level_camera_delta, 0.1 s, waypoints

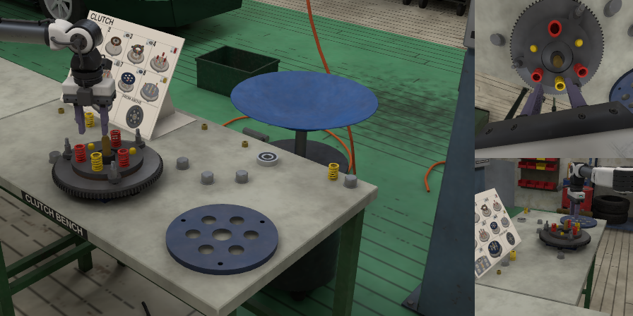R -330 660 1347, 0 100 0, 100 0 -8, 44. Base. Camera 820, 1 48 88, 100 -1 0

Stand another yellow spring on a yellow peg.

R468515616500499499500 B500500500
